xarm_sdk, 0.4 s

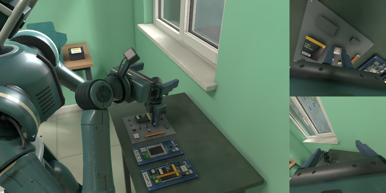R 436 -111 470, 78 60 -16, 59 -80 -12, 110. L 516 250 23, -3 -2 -100, 43 -90 0, 25. Base. Camera 299 -669 757, 15 84 -53, 98 -20 -3
right.set_servo_cartesian([435.8, -110.9, 470.1, -144.5, -78.5, 1.6])
right.set_gripper_position(850)
left.set_servo_cartesian([516.2, 249.7, 22.7, 180.0, 2.2, 25.5])
left.set_gripper_position(194)
base.move(0.0, 0.0, 0.0)

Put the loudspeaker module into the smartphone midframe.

left.set_servo_cartesian([516.2, 249.5, 22.8, 179.9, 2.2, 25.5])
left.set_gripper_position(155)
